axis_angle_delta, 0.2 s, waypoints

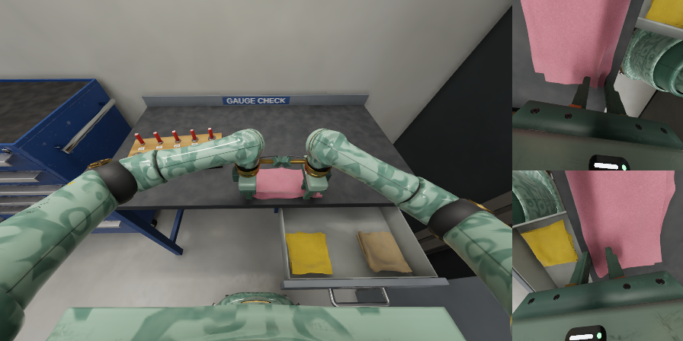R 448 -167 849, 0 0 -100, 100 1 0, 28. L 449 22 848, -1 0 -100, -100 0 1, 28. Base. Head 0 52. Camera 151 0 1343, 62 0 -79, 0 -100 0

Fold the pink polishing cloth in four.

right position: -0.2 0.0 1.8; rotation: -0.25 0.91 -0.33 0.2; gripper: 3.1
left position: -0.2 -0.1 1.7; rotation: 0.00 -0.03 -1.00 0.4; gripper: 3.1
base: 0.0 0.0 0.0
